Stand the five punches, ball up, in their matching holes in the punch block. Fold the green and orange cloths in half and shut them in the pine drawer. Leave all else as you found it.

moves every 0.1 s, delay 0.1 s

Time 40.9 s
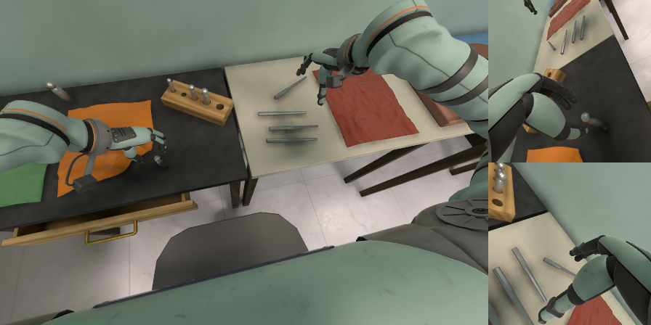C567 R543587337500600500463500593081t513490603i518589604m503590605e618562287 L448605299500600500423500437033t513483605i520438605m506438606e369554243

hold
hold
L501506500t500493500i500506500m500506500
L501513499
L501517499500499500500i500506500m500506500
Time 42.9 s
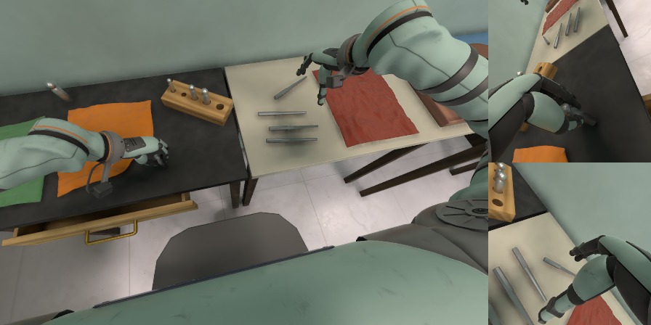C567 R543587337500600500463500593081t513490603i518589604m503590605e618562287 L449614299500600500423500436007t513470604i520451605m505451605e370560243

L503474525
L505484539
L506491546
L507496547500500500500
L507498548
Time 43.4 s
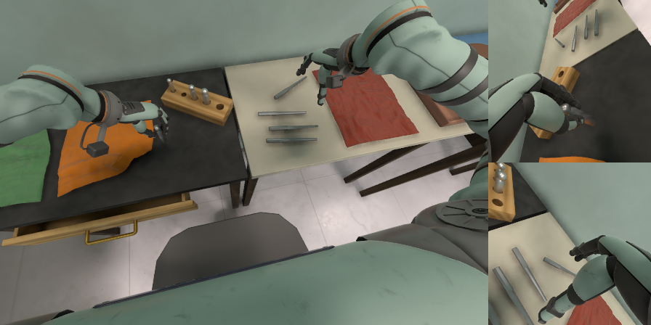C567 R543587337500600500463500593081t513490603i518589604m503590605e618562287 L451603315500600499423500436007t513470604i520451606m505451605e375556256

L506498547
L506499547
L506499547
L506499545
L506500541
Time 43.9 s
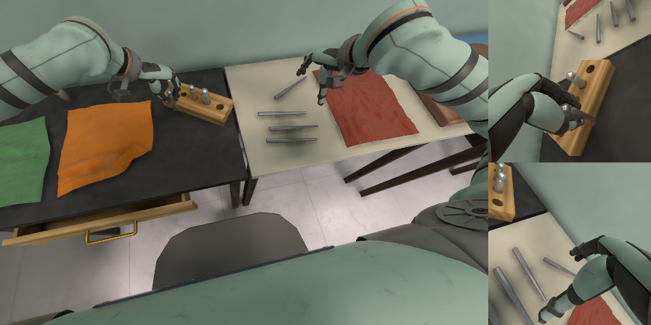C567 R543587337500600500463500593081t513490603i518589604m503590605e618562286 L455603342500600499423499436007t513470604i520451606m505451605e388559273

L504503530
L502505518
L500503508
hold
L499499499
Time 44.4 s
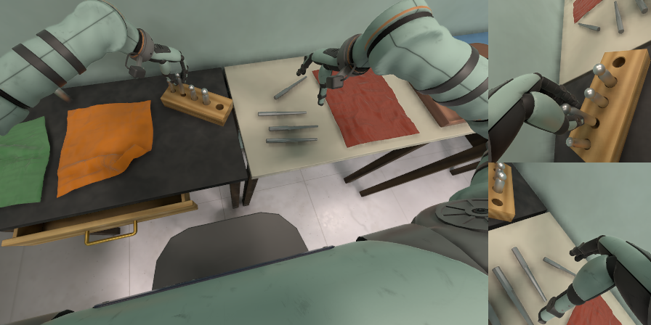C567 R543587337500600500463500593081t513490603i518589604m503590605e618562286 L457605357500600499423500436007t513470604i520451606m505451605e399561281

hold
hold
L499500498501500499500
L498502498501500498500t500487496i498508497
L497503498501500498500
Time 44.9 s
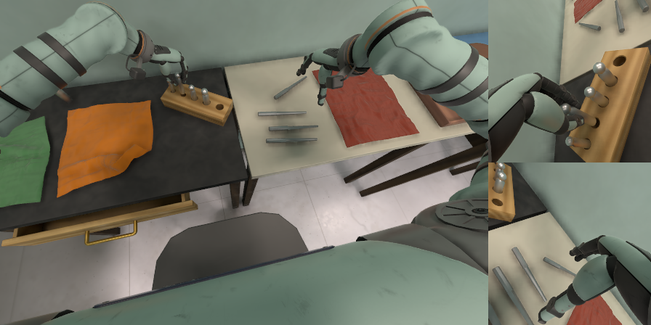C567 R543587337500600500463500593081t513490603i518589604m503590605e618562286 L456606357501600500423501436007t513470604i520451606m505451605e398562281

L498503499501500498500
L499503499
L500503498
L500503498
L500503499
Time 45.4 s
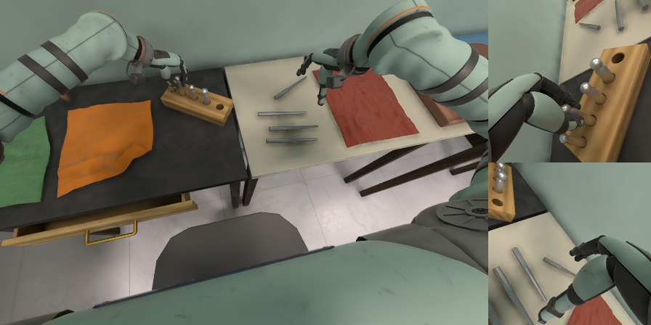C567 R543587337500600500463500593081t513490603i518589604m503590605e618562286 L456608357503600501423503436007t513471605i520451605m505451605e398564280

L499504499
L499504499
L500503499
L500503498
L500503498
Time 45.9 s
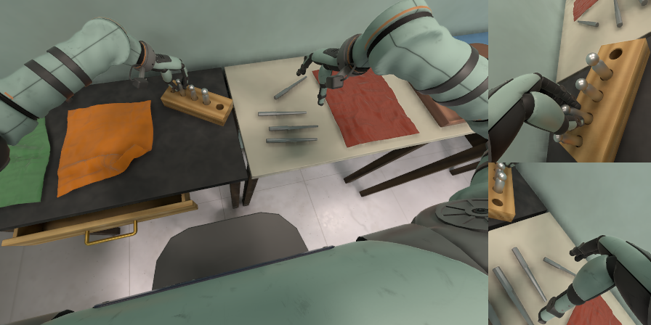C567 R543587337500600500463500593081t513490603i518589604m503590605e618562286 L456611357503600501423503436007t513471605i520451605m505451605e398566280

L500503499
L499503499
L499503499
L499504499
L499498499
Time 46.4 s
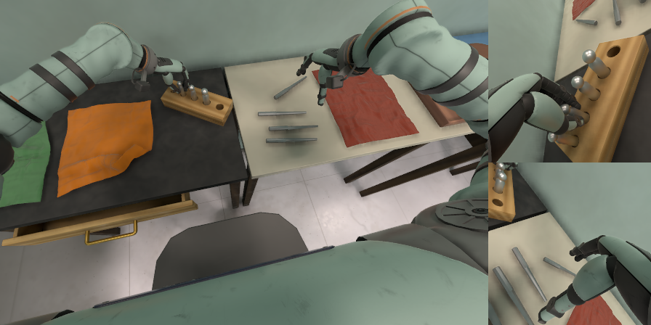C567 R543587337500600500463500593081t513490603i518589604m503590605e618562287 L456613357504600501423504436007t513471605i520451605m505451605e399567280

hold
hold
hold
hold
hold
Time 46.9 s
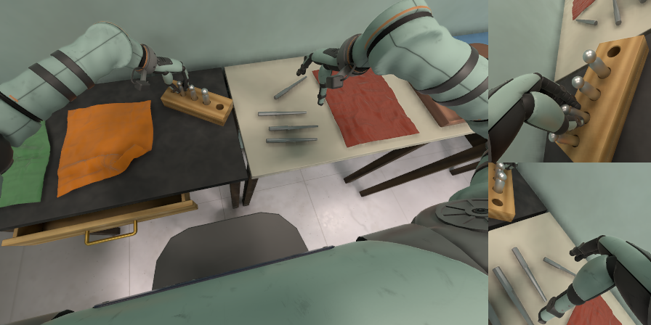C567 R543587337500600500463500593081t513490603i518589604m503590605e618562286 L456613357503600501423503436007t513471605i520451605m505451605e399567280

L499499499t501489496i499506498m500505498
Lt500496499i500502499m500502499
Lt500501500i500499500m500499500
Lt500501500i500499500m500499500
Lt500502500i499498500m500498500
Lt500502500i500498500m500498500
Lt500505500i500495500m500494500
Lt500509500i500489500m500490500
Lt500513500i500486500m500486500
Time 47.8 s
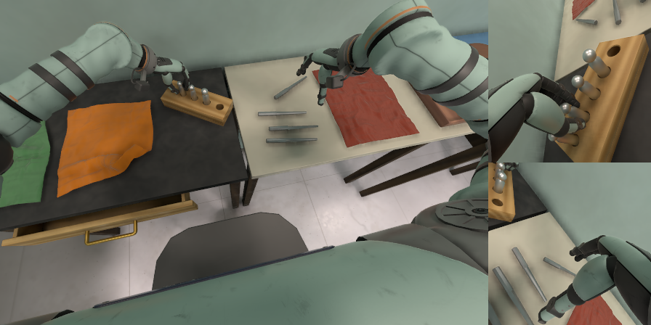C567 R543587337500600500463500593081t513490603i518589604m503590605e618562286 L456613357503600501423503436017t513476605i520446605m506446606e399567280

Li500490500m500490500
hold
hold
hold
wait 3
L500497499
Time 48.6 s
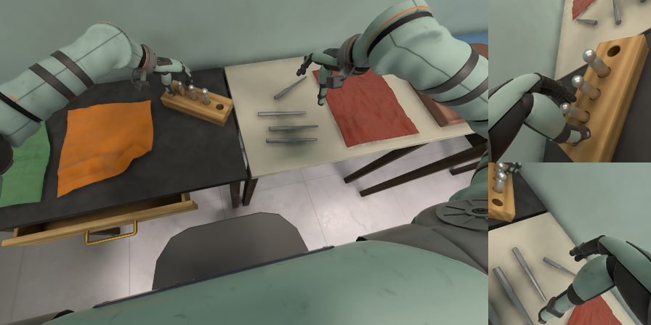C567 R543587337500600500463500593081t513490603i518589604m503590605e618562286 L456613357503600501423503436040t513488605i520434606m506434606e399567280

L499488499
L497477498500499500500
L486472498500495500500
L472472498500490500500
L462480498500486500500
